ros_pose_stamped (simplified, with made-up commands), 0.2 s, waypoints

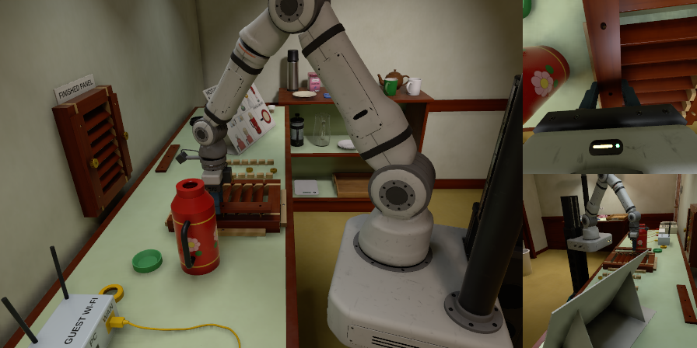R 522 -76 878, 0 0 -100, 27 -96 0, 41. Base. Camera 107 694 1401, 31 -84 -44, -94 -33 -3
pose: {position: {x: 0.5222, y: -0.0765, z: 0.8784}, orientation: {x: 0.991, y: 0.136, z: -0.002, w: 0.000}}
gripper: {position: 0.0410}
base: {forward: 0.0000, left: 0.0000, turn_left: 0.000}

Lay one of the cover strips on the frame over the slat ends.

pose: {position: {x: 0.5224, y: -0.0765, z: 0.8712}, orientation: {x: 0.991, y: 0.136, z: -0.002, w: 0.000}}
gripper: {position: 0.0314}
